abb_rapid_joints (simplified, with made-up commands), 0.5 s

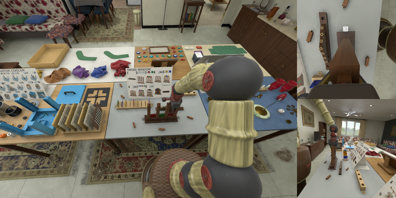R joints -2 3 40 105 0 33 88, 447 15 126, 0 0 -100, -100 -7 0, 3. Torso joints 230. Base. Camera 2 195 915, 58 1 -81, 1 -100 0
MoveAbsJ [-1.6,3.0,40.3,105.5,0.3,32.7,87.5], v10, fine, tool0;
g_MoveTo 2.8;
Set_torso [229.8];
Set_base [0.0,0.0,0.0];

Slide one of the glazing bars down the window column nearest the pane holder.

MoveAbsJ [-1.6,2.9,40.3,105.5,0.3,32.6,87.6], v10, fine, tool0;
g_MoveTo 28.0;
Set_base [0.0,0.1,0.0];
